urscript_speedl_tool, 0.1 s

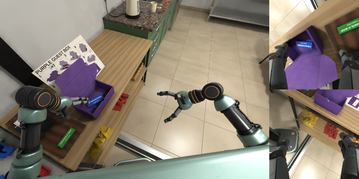R 163 549 277, -68 73 6, -13 -20 97, 126, tips 0 -74 145, 12 73 147, -12 73 147. L -302 551 263, 8 95 29, -83 22 -52, 126, tips 0 76 145, 12 -75 146, -12 -75 146. Base. Head -7 54. Camera 1532, 1 82 58, 100 -2 0

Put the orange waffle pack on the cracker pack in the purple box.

speedl(in_tool([-0.001, 0.003, 0.001, 0.00, 0.00, 0.00]), a=5) # right
rq_move(0) # right
set_thumb([0.000, 0.000, 0.000]) # right
set_index([0.000, 0.000, 0.000]) # right
set_middle([0.000, 0.000, 0.000]) # right
speedl(in_tool([-0.125, 0.113, -0.162, -0.13, 0.37, -0.49]), a=5) # left
rq_move(0) # left
set_thumb([0.000, 0.000, 0.000]) # left
set_index([0.000, 0.000, 0.000]) # left
set_middle([0.000, 0.000, 0.000]) # left
set_base([0.002, 0.002, -0.01])
set_head([0.00, 0.00])
